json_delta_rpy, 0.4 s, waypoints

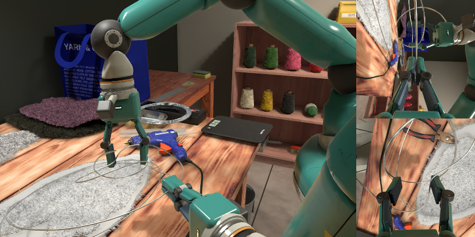R 580 -77 152, -7 17 -98, 99 -6 -8, 55. L 496 45 163, 48 -88 0, -1 0 100, 0. Camera 504 452 446, -5 -93 -37, -100 6 -2

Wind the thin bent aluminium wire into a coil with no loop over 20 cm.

{"right": {"position": {"x": 2.1, "y": 0.4, "z": -2.7}, "rotation": {"roll": -0.5, "pitch": 0.2, "yaw": -2.1}, "grip": 0.59}, "left": {"position": {"x": -0.2, "y": -0.6, "z": 0.3}, "rotation": {"roll": -0.1, "pitch": 0.3, "yaw": -0.9}}}
